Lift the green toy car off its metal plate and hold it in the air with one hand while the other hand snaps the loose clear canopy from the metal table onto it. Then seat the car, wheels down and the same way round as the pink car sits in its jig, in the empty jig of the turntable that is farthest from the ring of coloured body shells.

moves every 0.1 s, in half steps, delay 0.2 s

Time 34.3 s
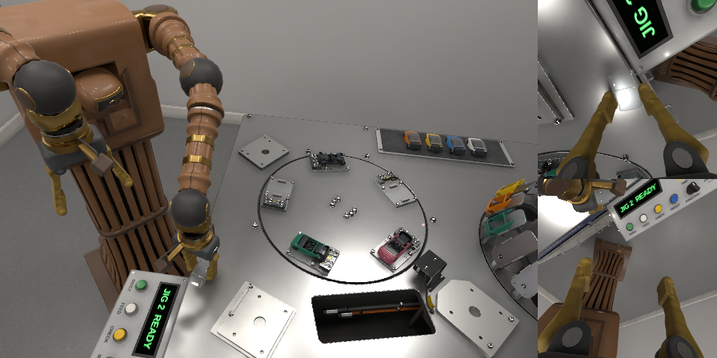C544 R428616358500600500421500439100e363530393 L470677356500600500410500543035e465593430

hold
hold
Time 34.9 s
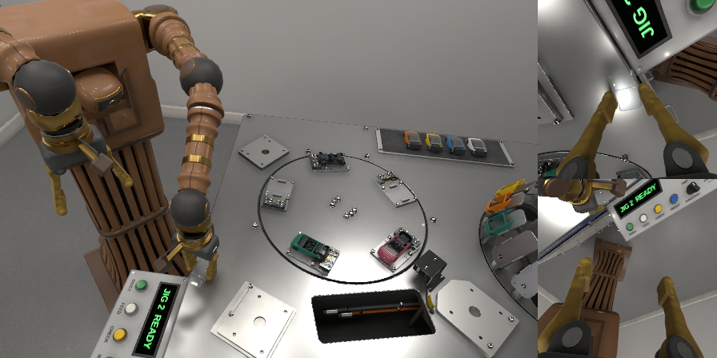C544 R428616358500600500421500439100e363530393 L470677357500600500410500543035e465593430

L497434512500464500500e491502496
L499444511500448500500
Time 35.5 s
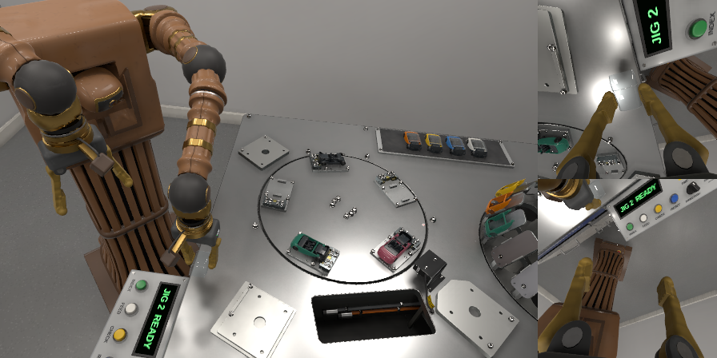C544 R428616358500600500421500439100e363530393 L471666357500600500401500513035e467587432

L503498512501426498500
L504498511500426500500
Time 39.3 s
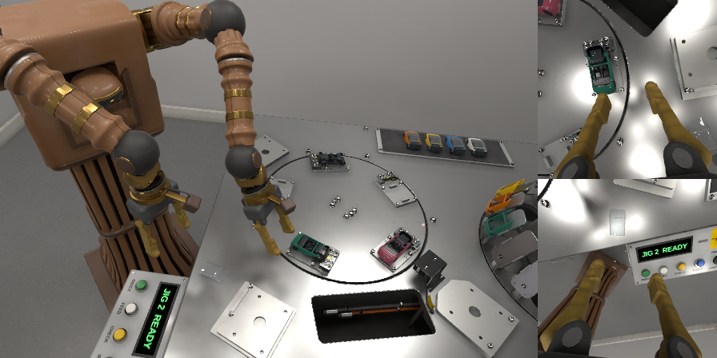C544 R459648357509599495446501416066e387553386 L518662369542587475451498413058e477568444

R560568504494478493500 L532496517493504486500
R543550502494484493495
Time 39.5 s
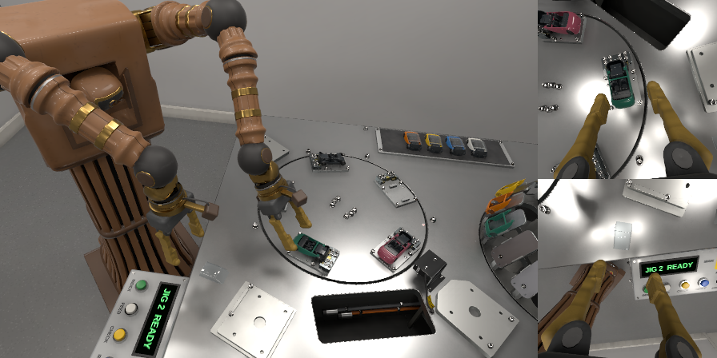C544 R466655357512599495453501412061e392562386 L527662372549582470449499414060e477566446

R529534505496488494500
R514520502
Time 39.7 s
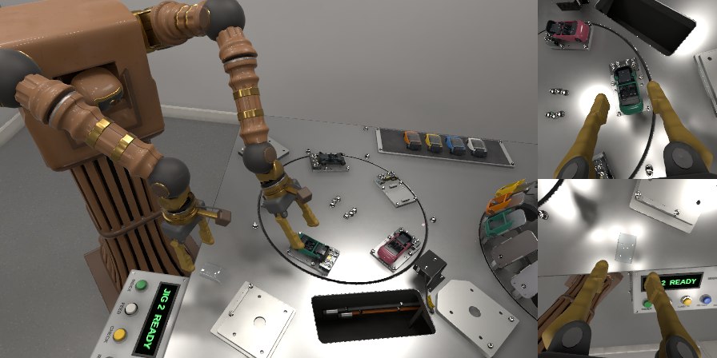C544 R471661357514599494458500409055e396570386 L530662373551580468448499415060e477566445

R505508504
R497502505498498499500
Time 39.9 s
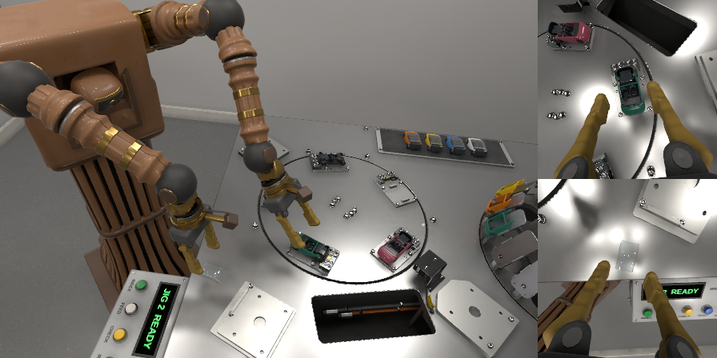C544 R474664357515599494461500408053e398575386 L530662373552579468448500415060e476565445

hold
hold
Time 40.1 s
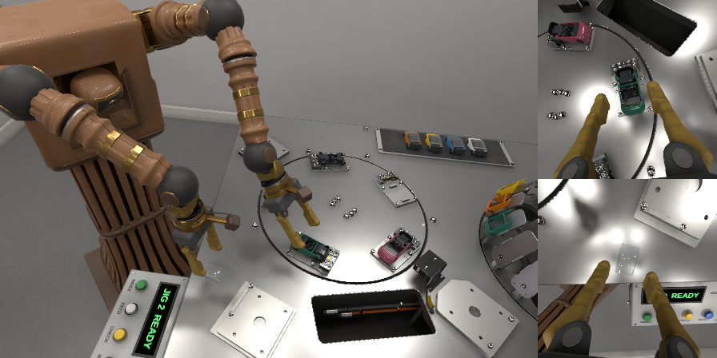C544 R475665356516599494462500407053e398577386 L530662373552579468448500415060e476565445

hold
hold
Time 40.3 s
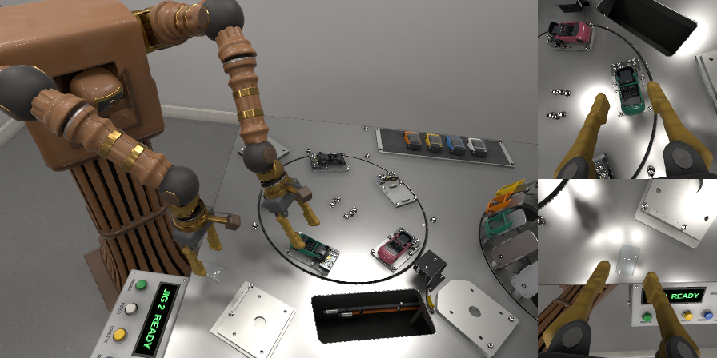C544 R475665357516599494462500407053e399577386 L530662373552579468448500415060e476565445

hold
R493504506498500499494 L497506501498500499496
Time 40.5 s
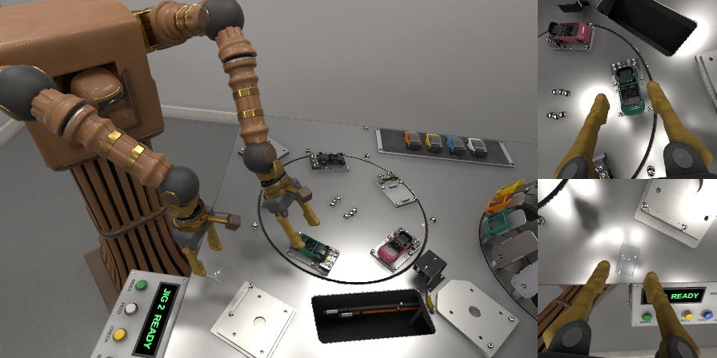C544 R475665357516599494462500407053e399577386 L530662373552579468448500415060e476565445

R493516506 L501516498499500497500
R493532506 L504532495
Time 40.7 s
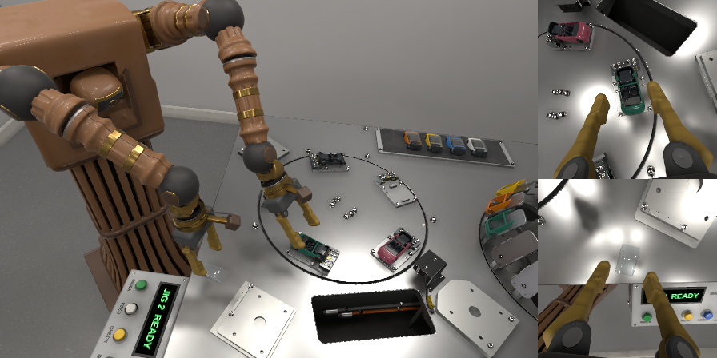C544 R475665357516599494462500407053e399577386 L530662373552579468448500415060e476565445

R493544506501500498500 L504544495
R493548506 L499546497
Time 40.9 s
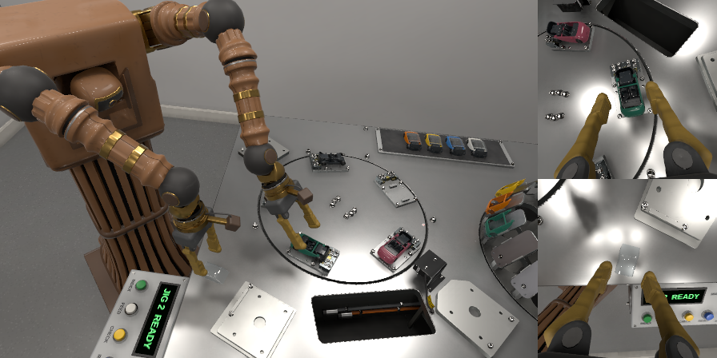C544 R475666357516599493462499407047e399578386 L531663372552579468448500415056e476567444

R493542506 L495542502
R492530507 L491530505
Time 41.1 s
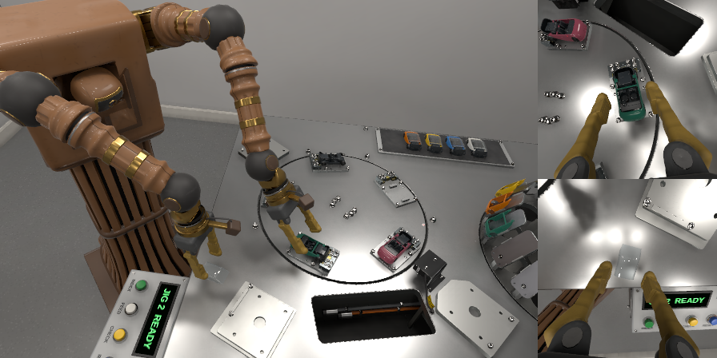C544 R475670356516598493462500407047e399580386 L532667371552579468448500414056e477570443

R492518507 L492520507
R492508507
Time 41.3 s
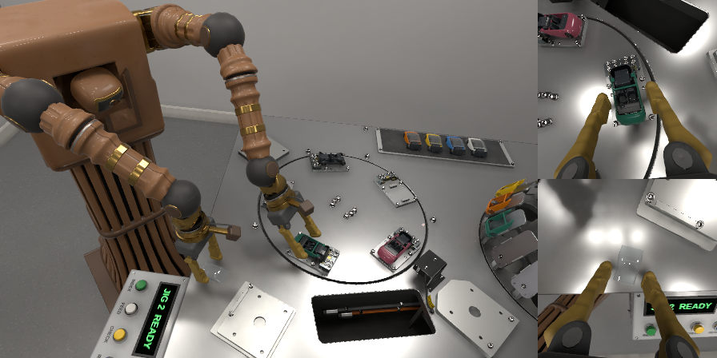C544 R475674356516598494462500407047e400583386 L532671371552579468448500415056e477573442

R492504507
hold
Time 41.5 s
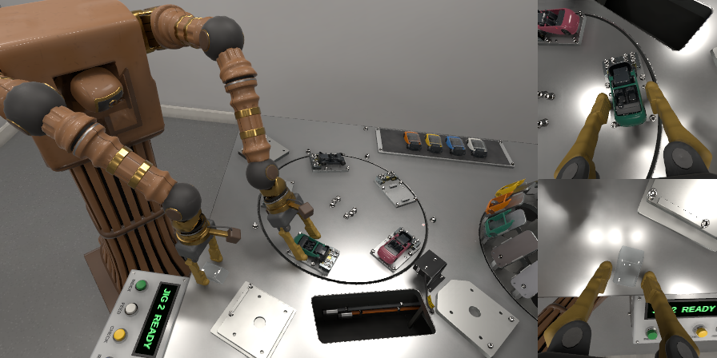C544 R475676356516598494462500407047e400585386 L532672371553579468448500414056e476575441

hold
R492498507498500499483 L491498505498502499464
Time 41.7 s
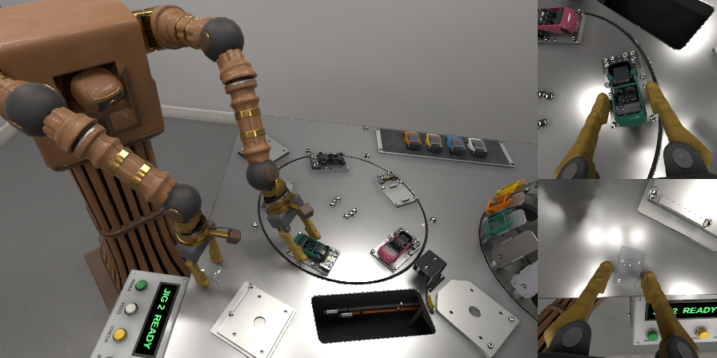C544 R475676356516598494462500407047e400586386 L532673371553579468448500414056e476575441

hold
hold
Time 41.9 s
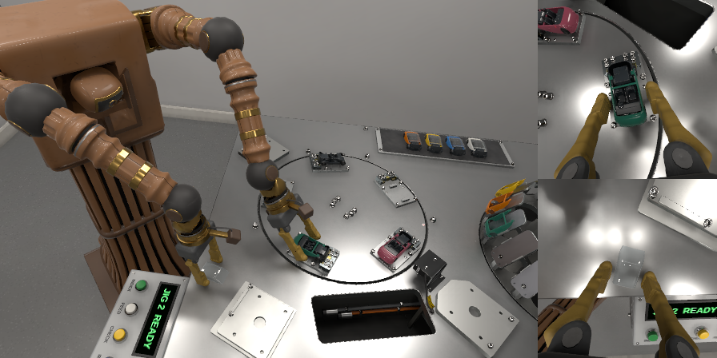C544 R475676356516598494462500407047e400586386 L532673371553579468448500415056e476575441

hold
hold
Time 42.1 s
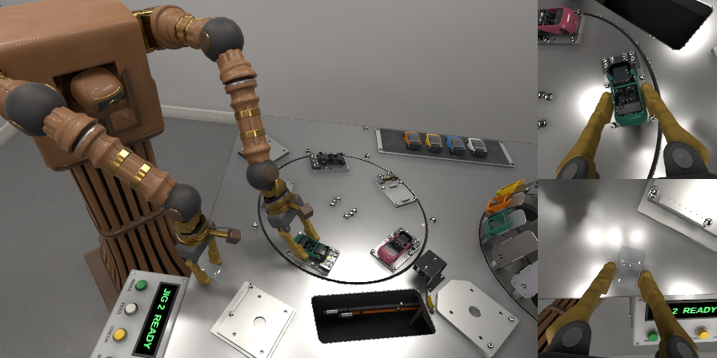C544 R475676357516598493462500407035e400585386 L532673371552579468448500415042e476575441

hold
R493482506500496500494 L492488507
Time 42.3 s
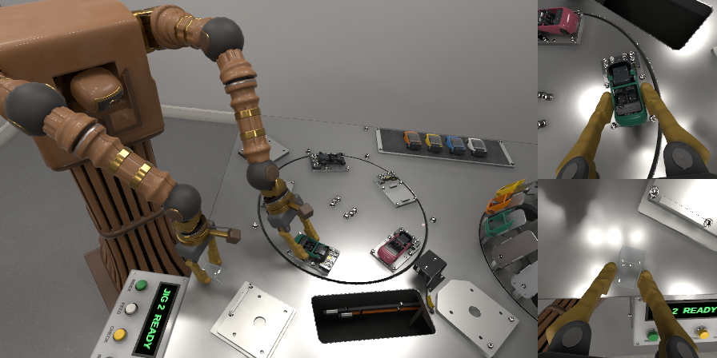C544 R475676357516598493462500407035e400585386 L532673371552579467448500415041e476575441

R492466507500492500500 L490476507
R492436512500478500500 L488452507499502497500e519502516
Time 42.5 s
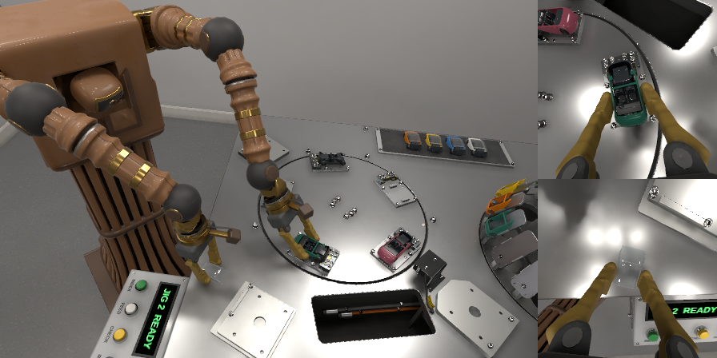C544 R475676357516598493462500407035e400585386 L532673371552579467448500415041e476575441

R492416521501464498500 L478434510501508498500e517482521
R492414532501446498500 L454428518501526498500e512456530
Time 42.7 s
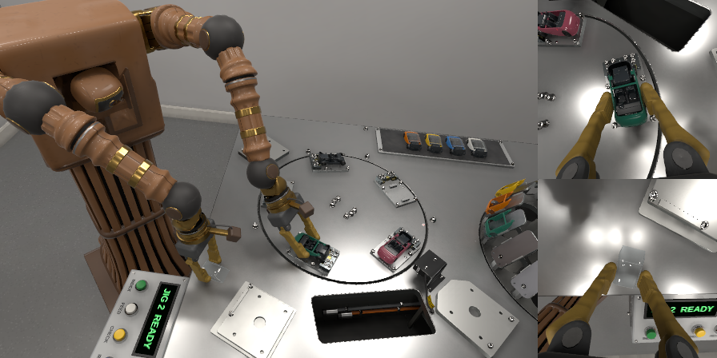C544 R475674357516598494464500407035e400584386 L532671371552579467448500415041e476574441

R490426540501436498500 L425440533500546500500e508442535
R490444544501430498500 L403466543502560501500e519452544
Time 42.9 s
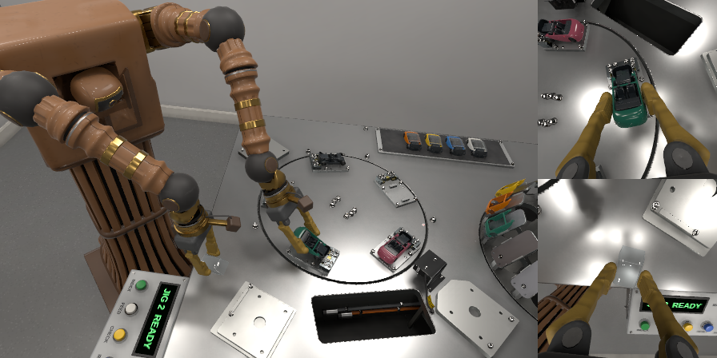C544 R475667358517598495474500403035e399580385 L531666371552579467446500416043e477570443

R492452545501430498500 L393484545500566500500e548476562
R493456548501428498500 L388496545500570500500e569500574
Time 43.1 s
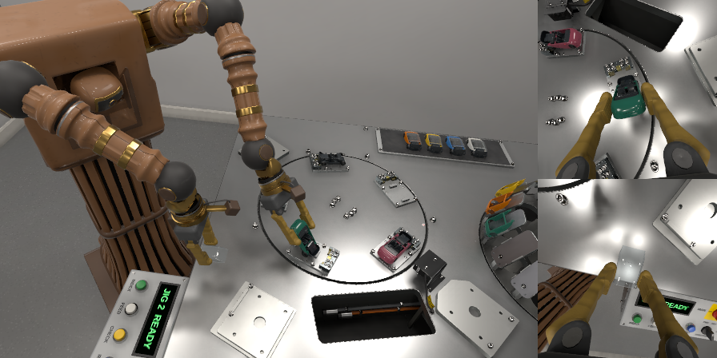C544 R474662361518598499492500400035e397575385 L526661373547579460435500424043e476563446

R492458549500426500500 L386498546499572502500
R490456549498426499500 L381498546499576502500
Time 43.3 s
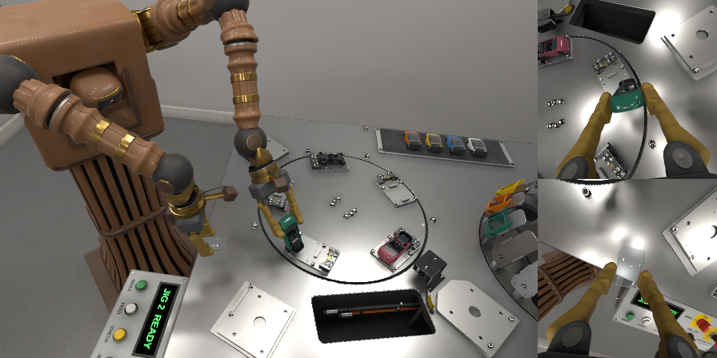C544 R474658364518598503512501401035e395572384 L518659375540578452422501437043e479558452

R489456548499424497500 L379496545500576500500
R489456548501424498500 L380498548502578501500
